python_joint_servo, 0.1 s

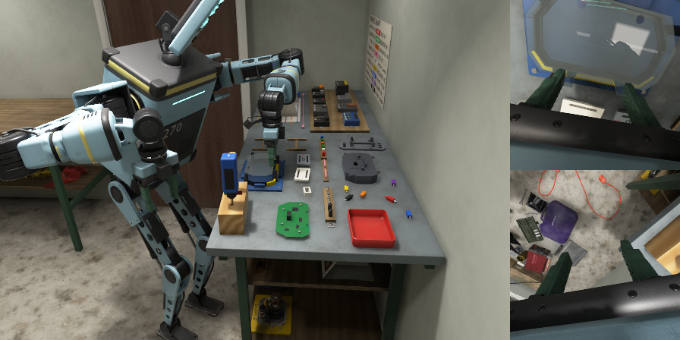R joints 126 84 -90 131 -83 96 -123, 352 -376 144, 1 0 -100, 17 99 0, 70. L joints 126 33 -105 118 -86 77 -74, 417 113 75, 0 0 -100, -39 92 0, 81. Torso joints 419. Base. Camera 1019 -985 650, -47 76 -44, 86 51 -4
right.servo_j([2.195, 1.471, -1.579, 2.288, -1.446, 1.682, -2.147])
right.gripper.move(0.070)
left.servo_j([2.197, 0.575, -1.836, 2.053, -1.506, 1.351, -1.285])
left.gripper.move(0.081)
torso.move(0.419)
base.move(0.000, 0.000, 0.000)

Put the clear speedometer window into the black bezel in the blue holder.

left.servo_j([2.188, 0.573, -1.842, 2.051, -1.517, 1.345, -1.285])
left.gripper.move(0.071)
